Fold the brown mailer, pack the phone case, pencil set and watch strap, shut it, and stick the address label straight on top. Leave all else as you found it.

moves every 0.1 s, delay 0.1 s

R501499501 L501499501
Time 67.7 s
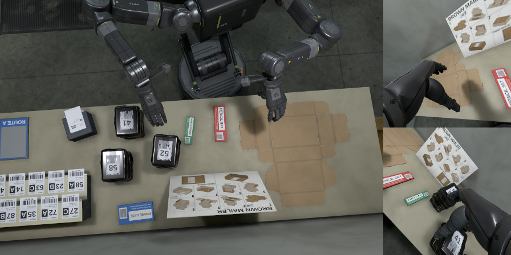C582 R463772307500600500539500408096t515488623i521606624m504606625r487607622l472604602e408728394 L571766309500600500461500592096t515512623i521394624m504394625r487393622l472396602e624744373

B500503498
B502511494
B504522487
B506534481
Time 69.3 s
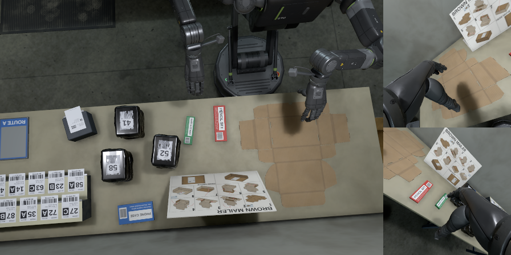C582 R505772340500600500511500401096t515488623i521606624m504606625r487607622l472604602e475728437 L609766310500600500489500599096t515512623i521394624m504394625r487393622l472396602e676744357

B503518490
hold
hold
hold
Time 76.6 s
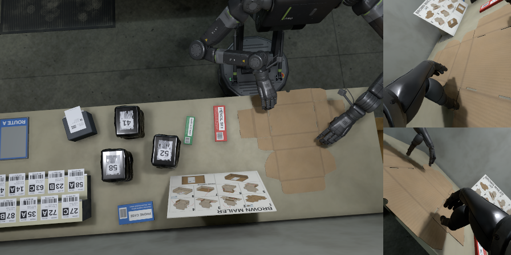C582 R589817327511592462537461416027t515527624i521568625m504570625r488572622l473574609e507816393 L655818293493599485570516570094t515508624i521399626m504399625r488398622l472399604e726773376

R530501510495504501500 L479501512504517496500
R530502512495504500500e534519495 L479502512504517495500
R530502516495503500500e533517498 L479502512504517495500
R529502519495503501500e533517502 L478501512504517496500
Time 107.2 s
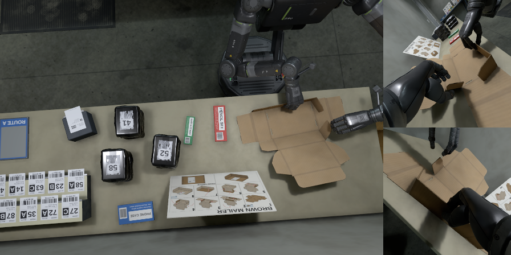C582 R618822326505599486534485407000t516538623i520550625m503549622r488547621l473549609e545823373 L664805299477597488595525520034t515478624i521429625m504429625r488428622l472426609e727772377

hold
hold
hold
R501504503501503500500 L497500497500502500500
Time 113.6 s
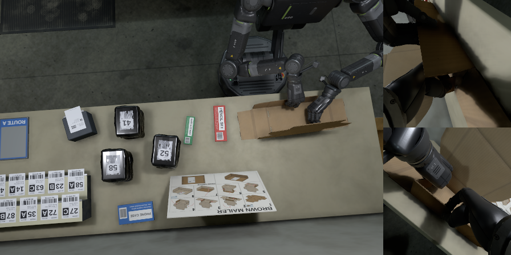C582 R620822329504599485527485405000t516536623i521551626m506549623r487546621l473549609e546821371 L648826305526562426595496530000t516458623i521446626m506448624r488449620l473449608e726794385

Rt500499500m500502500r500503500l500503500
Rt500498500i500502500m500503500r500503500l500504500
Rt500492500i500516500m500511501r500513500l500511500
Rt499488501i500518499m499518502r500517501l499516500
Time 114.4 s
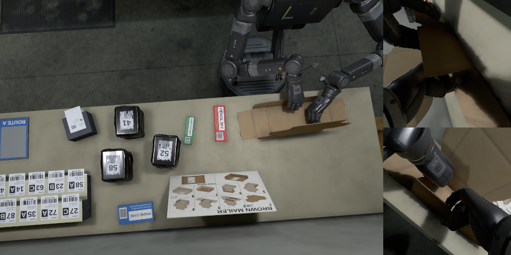C582 R620823329504599486527486405030t515524624i521570625m505568625r487568621l473571609e546821372 L648826305526562426595496530000t516458623i522446626m506448624r488449620l473449608e726794386

hold
hold
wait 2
R500490498
R499472498e509487483
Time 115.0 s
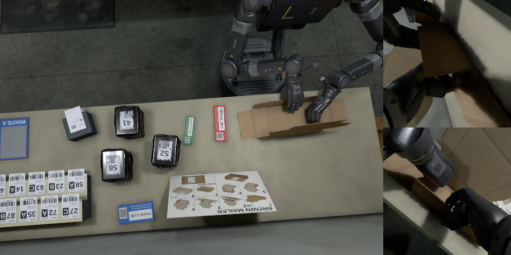C582 R620823329504599486527486405030t515524624i521569625m504569625r487570621l473572609e546821372 L648826305526562426595496530000t516458623i522446626m506448624r488449620l473449608e726794386

R493461496501501498500t500494500i500506500m500506500r500506500l500506500e505480477
R483462491503502495500t500490500i500510500m500510500r500510500l500509500e495483483
R469470484506502491500l500509500
R457478479508503487500
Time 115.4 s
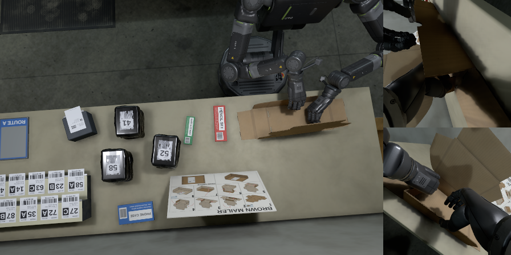C582 R616808327509599489525487404044t515517624i521577625m504577625r487577622l472579609e547815365 L648826305526562426595496530000t516458623i522446626m506448624r488449620l473449608e726794385

R449483476509504485500
R447485475509504484500
R448487474508504484500
R450489474508505483500
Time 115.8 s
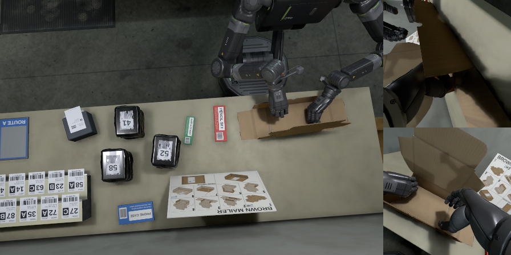C582 R596800317530595501518495402050t515515624i521579625m504579625r487579621l472582609e534814368 L648826305526562426595496530000t516458623i522446626m506448624r488450620l473449608e726794385

R455494474507505483500
R459501473504505482500
R465508472502506482500
R472512471501506484500
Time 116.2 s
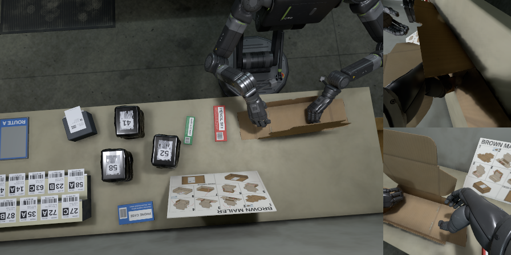C582 R578798306553584505511500401050t515515624i521579625m504579625r487579621l472582609e526816374 L648826305526562426595496530000t516458623i522446626m506448624r488450620l473449608e726794385

R482515469500505486500
R490518468500504488500
R494519467500504489500
R496519467500504489500
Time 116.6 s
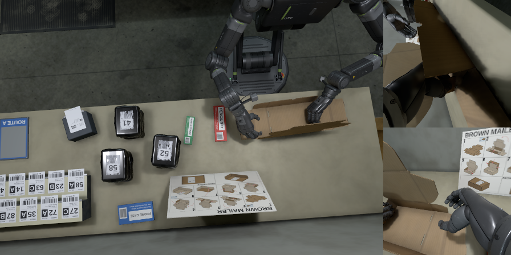C582 R572804294570572503504500400050t515515624i521579625m504579625r487579621l472582609e527819377 L648826305526562426595496530000t516458623i522446626m506448624r488450620l473449608e726794385

R497515474500504492500
R499508487500502496500
R500501496500501499500
hold
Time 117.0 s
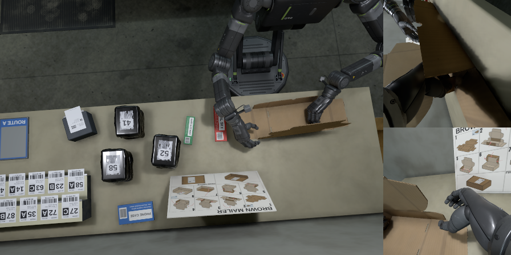C582 R571809285577564500501500400050t515515624i521579625m504579625r487579621l472582609e531820376 L648826305526562426595496530000t516458623i522446626m506448624r488450620l473449608e726794385

hold
hold
hold
R502501497
hold
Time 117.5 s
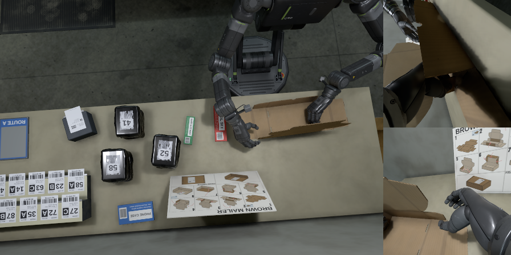C582 R571809285577564500500500400050t515515624i521579625m504579625r487579621l472582609e531820376 L648826305526562426595496530000t516458623i522446626m506448624r488450620l473449608e726794385

hold
hold
R512512502500502499500
R524524506500504498500
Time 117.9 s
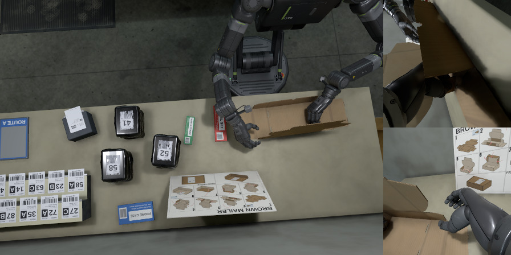C582 R572809285577564499500499400050t515515624i521579625m504579625r487579621l472582609e531820376 L648826305526562426595496530000t516458623i522446626m506448624r488450620l473449608e726794385

R529529509500506498500
R525524509500508499500
R518515512501513501500
R510505516501517503500e519517523
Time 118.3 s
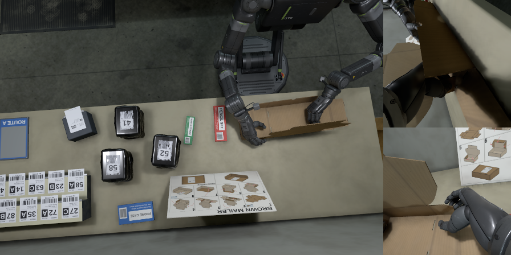C582 R583820289577563492489500401050t515515624i521579625m504579625r487579621l472582609e537828384 L648826305526562426595496530000t516458623i522446626m506448624r488450620l473449608e726794385

R507500518501519504500e516514522
R507499518502519505500e506509518
R510499518502519505500e499505513
R513500518503519505500e499503507
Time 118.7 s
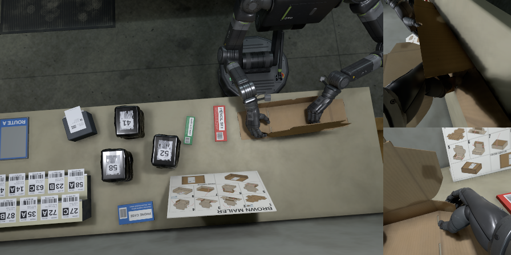C582 R585820296568568472463500407050t515515624i521579625m504580625r487581622l472582609e543834393 L648826305526562426595496530000t516458623i522446626m506448624r488450621l473449608e726794385

R518500518503517505500e505502501
R523499517504514505500i499499500e509500495
R531498515504507506500i499498500e507494484
R537498510505500507500i499497500e502488473
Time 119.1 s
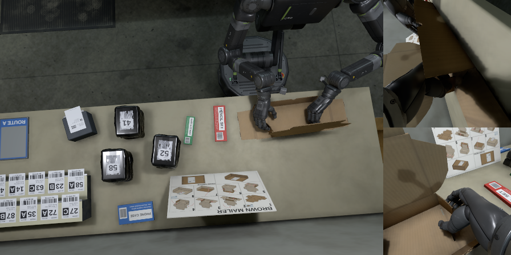C582 R593820304555573461442500418052t515514624i521583626m504579625r487580621l472582609e545835394 L648826305526562426595496530000t516458623i522446626m506448624r488450621l473449608e726794385

R538499500505495507500i500494500e500483465
R534499491505494506500i501491500e505482467
R523500486504495504500e507486475
R515500486503495502500e502488480
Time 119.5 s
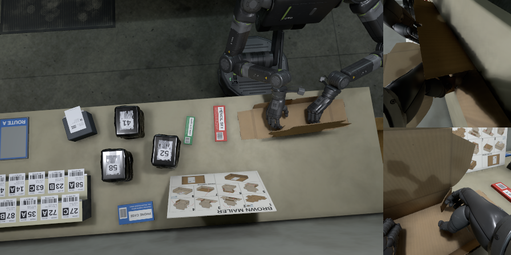C582 R607819304550581468446500416049t515514624i520577625m504579625r487580621l472582609e546829382 L648826305526562426595496530000t516458623i522446626m506448624r488450621l473449608e726794385

R509500487502496502500e497488483
R506499488501497502500e497488485
R504499492i501501499
R499498499i501502499
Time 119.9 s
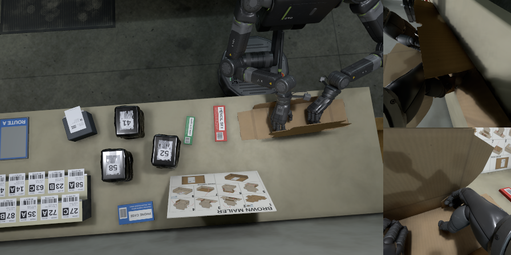C582 R611819299549583472450500413048t515514624i521576625m504579625r487580621l472582609e547824375 L648826304526562426595496530000t516458623i522446626m506448624r488450621l473449608e726794385

R488491511499499501500i501503500
R476483520499497502500t500498500i501506500m500502500r500503500l500502500
R469474520497491504500t500495500i500509500m500505500r500505500l500504500
R469468514494486507500i500508500l500504500
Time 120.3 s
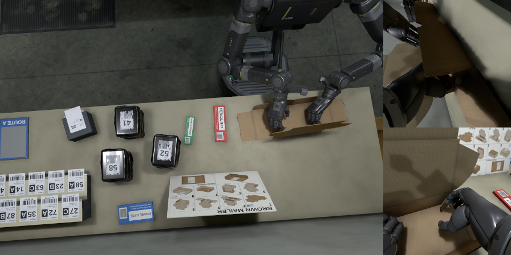C582 R605815304548583472453498412052t515513624i522580625m504581625r487581621l472584609e542823375 L648826304526562426595496530000t516458623i522446626m506448624r488450621l473449608e726794385

R475474510493484508500i499503500e462486501
R483484509493484507500
R487492509493485506500i500498500
R489495509493485506500
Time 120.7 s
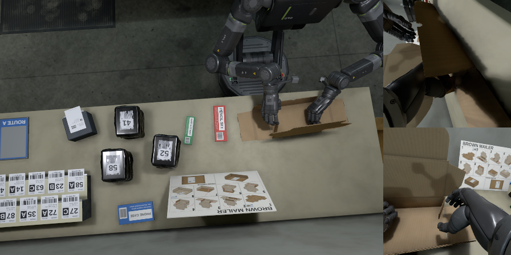C582 R595805309545585474475484405060t515509624i521585625m504584625r487585621l472587609e528819376 L648826304526562426595496530000t516458623i522446626m506448624r488450620l473449608e726794385

R490495509492484506500
R490495509492484506500
R490496509493485506500
R490495509493485506500
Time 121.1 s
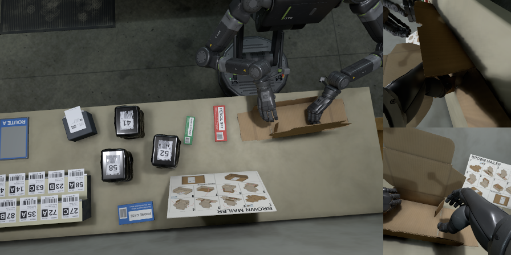C582 R590803313543586474499471404060t515509624i521584625m504584625r487585621l472587609e516815382 L648826304526562426595496530000t516458623i522446626m506448624r488450620l473449608e726794385

R490495509493485506500
R490495508492485506500
R490496509493485506500
R490495509493484506500
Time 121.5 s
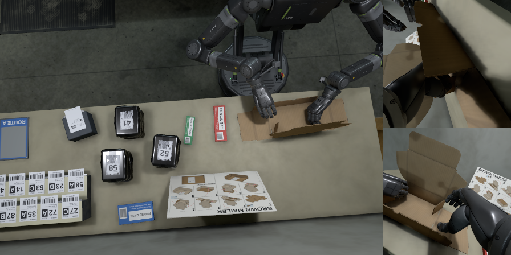C582 R586801317541587473523462410060t515509624i521584625m504584625r487585621l472587609e504810388 L648826304526562426595496530000t516458623i522446626m506448624r488450620l473449608e726794385

R490495509493484506500
R490496508493486505500
R494497504496491503500
hold
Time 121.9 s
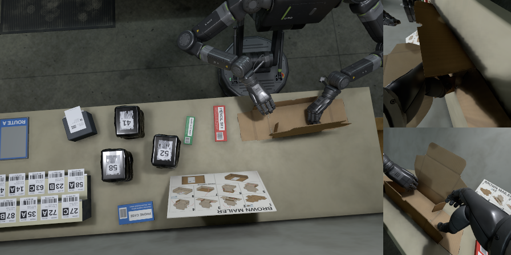C582 R581799321540588473545456422060t515509624i521584625m504584625r487585621l472587609e493800395 L648826304526562426595496530000t516458623i522446626m506448624r488450620l473449608e726794385

hold
R501500499500500500500
hold
R501503499
R502516497499497501500
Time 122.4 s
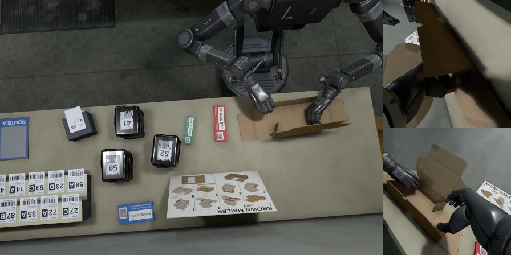C582 R581799321540588473545456422060t515509624i521584625m504584625r487585621l472587609e493800395 L648826304526562426595496530000t516458623i522446626m506448624r488450620l473449608e726794385

R503530496498493501500
R502537495497491500500
R503535493497491500500
R506523482499491501500
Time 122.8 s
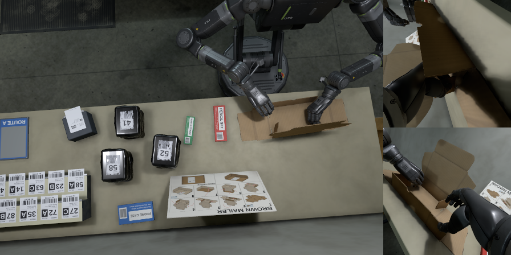C582 R582810320542587474552454428060t515509624i521584625m504584625r487585621l472587609e492801398 L648826304526562426595496530000t516458623i522446626m506448624r488450620l473449608e726794385

R510509471500491501500
R517500467501490502500
R524500470501488504500
R533500479499485505500t499502500
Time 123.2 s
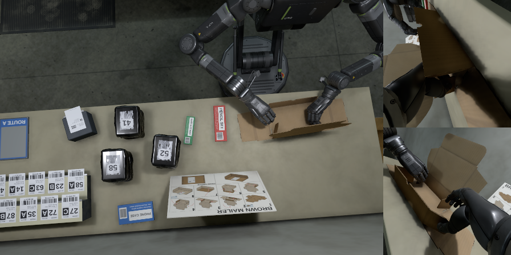C582 R586816311543588480562455436061t516508624i521584625m504584625r487585621l472587609e497803389 L648826304526562426595496530000t516458623i522446626m506448624r488450620l473449608e726794385

R539499489497484504500
R539499500497484503500t499503500
R534499508497485502500
R526500513498487501500
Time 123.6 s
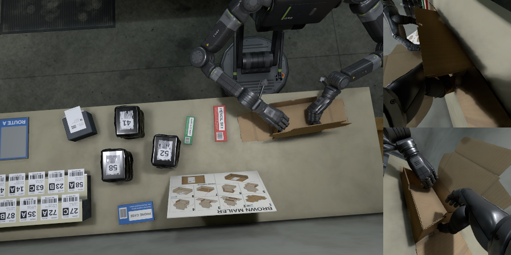C582 R601816306542590487577458453061t514508624i521584625m504584625r487585621l472587609e510804375 L648826304526562426595496530000t516458623i522446626m506448624r488450620l473449608e726794385

R519500516499488500500t501503500
R514500517500489500500
R512499515500491500500
R508499509500494500500t502501500
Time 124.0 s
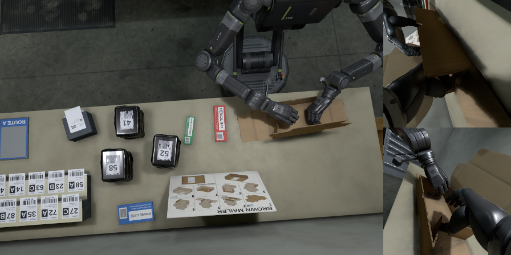C582 R610816313543590493585458469059t514510624i521584625m504584625r487585621l472587609e514805372 L648826304526562426595496530000t516458623i522446626m506448624r488450620l473449608e726794385

R501499501501499500500
R489494487504507501500
R480487475506513502500
R479481476505512503500
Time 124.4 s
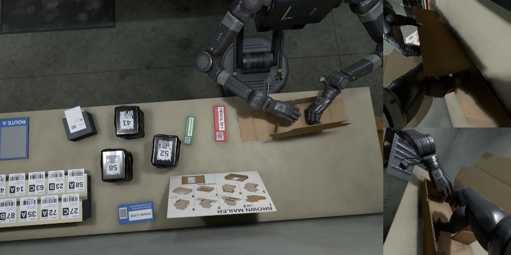C582 R609814312542591495585459466058t515511624i521584625m504584625r487585621l472587609e514803370 L648826304526562426595496530000t516458623i522446626m506448624r488450620l473449608e726794385

R484479484503507503500t500499500
R487477490502505503500
R489477494502504502500
R494485497t500499500
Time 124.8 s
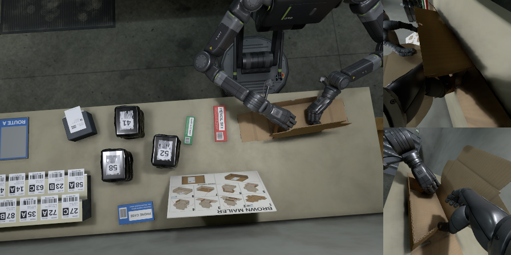C582 R602807306538592495582464456059t515510624i521584625m504584625r487585621l472587609e513799368 L648826304526562426595496530000t516458623i522446626m506448624r488450620l473449608e726794385

R498494499
hold
hold
hold
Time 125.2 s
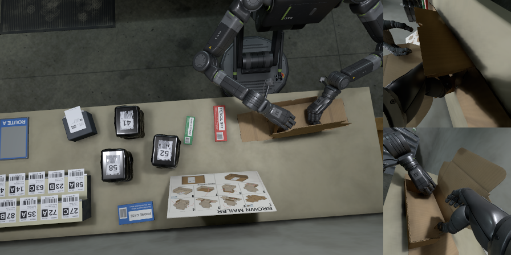C582 R600803305537593496582465454060t515510624i521584625m504584625r487585621l472587609e512797367 L648826304526562426595496530000t516458623i522446626m506448624r488450620l473449608e726794385

hold
R499504498498493502500
R496508496497485504500
R496509495497481505500
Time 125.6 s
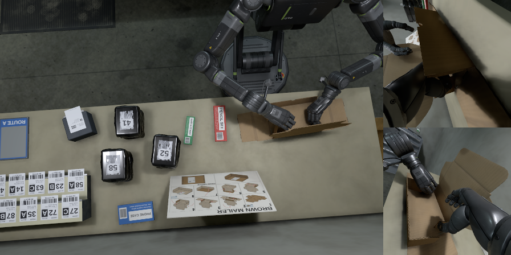C582 R600804305536593496585466461060t515510624i521584625m504584625r487585621l472587609e513796367 L648826304526562426595496530000t516458623i522446626m506448624r488450620l473449608e726794385

R496509495496481505500
R496509495496481505500
R495510495497481505500
R495509495497481505500
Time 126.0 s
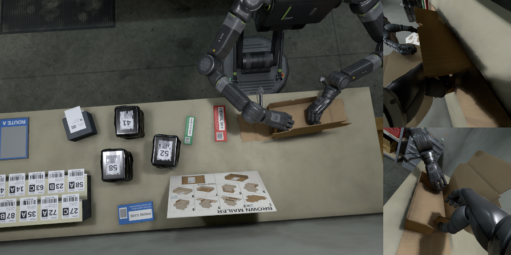C582 R598808303529596500595471488060t515510624i521584625m504584625r487585621l472587609e518795362 L648826304526562426595496530000t516458623i522446626m506448624r488450620l473449608e726794385

R496511496496482504500
R497519497497489503500
R496527498499496502500
R490522498
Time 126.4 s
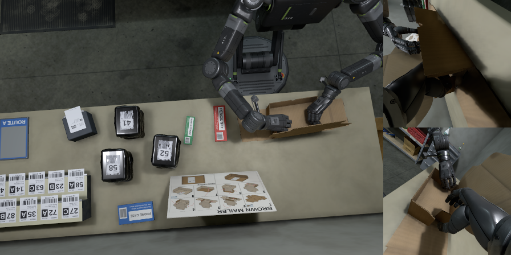C582 R596815301524597502597476509060t515510624i521584625m504584625r487585621l472587609e523794358 L648826304526562426595496530000t516458623i522446626m506448624r488450620l473449608e726794385

R485511498
R481503497500500500500e490496503
R482499497
R488485497
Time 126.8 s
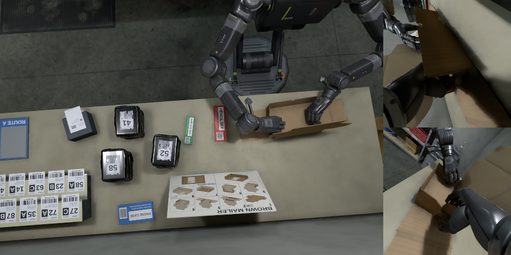C582 R590819301524597502597476509061t515510624i522585625m504587625r487585621l472587609e521795360 L648826304526562426595496530000t516458623i522446626m506448624r488450620l473449608e726794385

R493470498t500503500i499496501m500499500l500498500
R483464499500501501500t500506500m500499500r500499500l500495500
R470469499500502502500t501518499i499491500m500496500r500498500l500495500
R460481496500503503500t500501500i500498500m500498500l500499500
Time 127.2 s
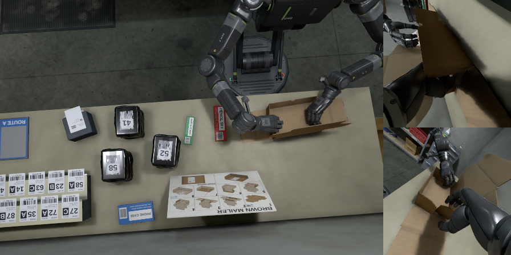C582 R583808300523597501597477508054t515514624i521581626m504586625r487585622l472583609e518790359 L648826304526562426595496530000t516458623i522446626m506448624r488450621l473449608e726794385

R457495493500502505500t499500500i500497500m500495500r500495500l500497500
R456512489500500506500m500495500r500495500
R460521487500499506500m500495500r500495500
R476517492t500505500i500496500m500499500r500496500
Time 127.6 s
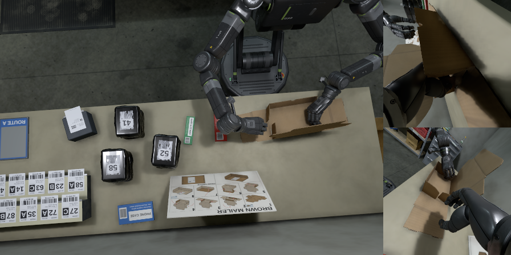C582 R563810295516599501599484507045t515517624i521576626m504579625r487579622l472579609e513785361 L648826304526562426595496530000t516458623i522446626m506448624r488450620l473449608e726794385

R492506497500499502500t502519497i500490498m500496499r500498500
R500501500t500499500i500501500m500498500
hold
hold
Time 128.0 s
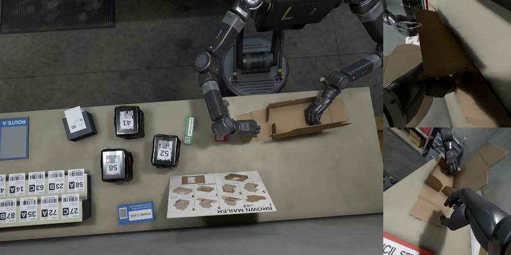C582 R560812295514599501599486508035t515524624i521573625m504576625r487577622l472579609e513785361 L648826304526562426595496530000t516458623i522446626m506448624r488450620l473449608e726794385

hold
hold
R501499500
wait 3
Rt500499500i500502500m500499500
Rt500493501i499509501m500491497r500494498l500498500
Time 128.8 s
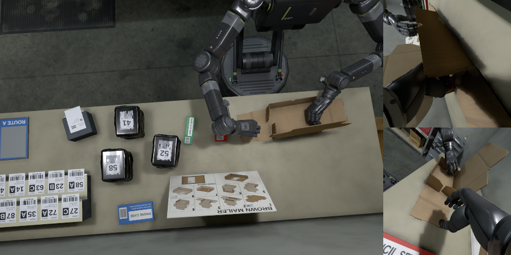C582 R560811295514599501599486508044t515517624i521576626m504576625r487577622l472579609e513785361 L648826304526562426595496530000t516458623i522446626m506448624r488450620l473449608e726794385

Rt500483501i497519501m501475480r501478487l503484497
Rt500476500i495522499m502470460r502467468l506466483
Rt501478498i496519497m502480461r502473454l506464461
Rm501493476r502487465l502480458
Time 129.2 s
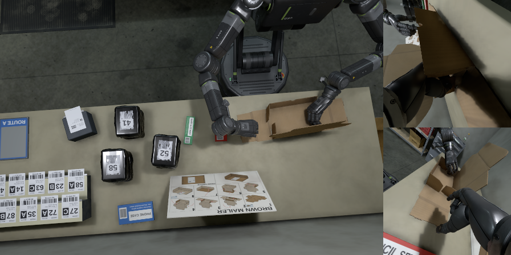C582 R560811295514599501599486508061t514496625i517599626m505546593r489546597l477550598e513785361 L648826304526562426595496530000t516458623i522446626m506448624r488450620l473449608e726794385

Rm500499489
Rm500500494l500500491
Rr500500495l501500496
hold
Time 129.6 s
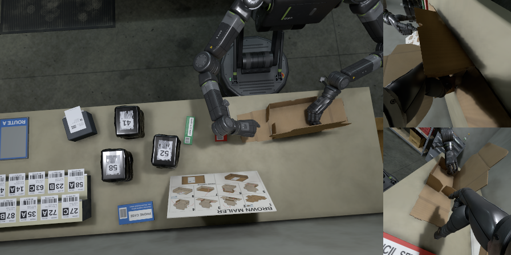C582 R560811295514599501599486508071t515488623i516604624m506543575r490540570l478538562e513785361 L648826304526562426595496530000t516458623i522446626m506448624r488450620l473449608e726794385

Rr500501497
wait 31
Lt505462477i497527486
hold
Rt500506501i500498500
R500507499500500501500t500511501i500493501
R500515499t500514501i500489501
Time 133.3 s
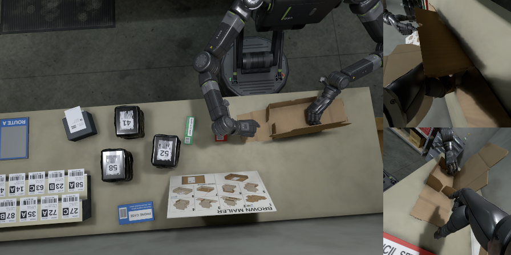C582 R560811295514599501599486508069t515489623i516603625m506543575r490540566l479539560e513785361 L648826304526562426595496530000t516458623i521446626m506448624r488450620l473449608e726794385

R500521499500500502500t499512496i499492499
R500521499500500502500t499511490i499495498e500504502
R500521499500500502500t501512483i500493490
R500521499500500502500t501510486i501488482
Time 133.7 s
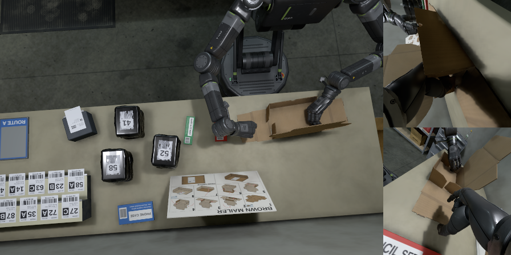C582 R560819294512599501599488508044t515507620i515590625m506543575r490540566l479539560e513787361 L648826304526562426595496530000t516458623i521446626m506448624r488450620l473449608e726794385

R500522499500500502500t500505492i501490484
R500521498500500502500t500505498i500498502m500500499r500500499l500500499
R501518499t500501500i500501500r499500500
R502514500t500503500i500497497
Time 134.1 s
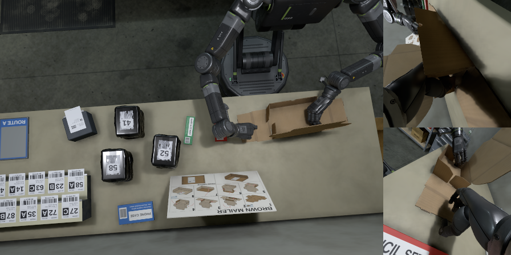C582 R560828294509600501599491508029t516517607i516578611m506543574r490540566l479539560e515790362 L648826304526562426595496530000t516458623i521446626m506448624r488450620l473449608e726794385

R502511500t501510498i502488492m500500497r500500498l500501498
R503510500t502516496i503484493r500500497l501500497
R506507501t500496500i500503500m500500501r500500501l501500501
R510503502t499490502r500500502l500500502
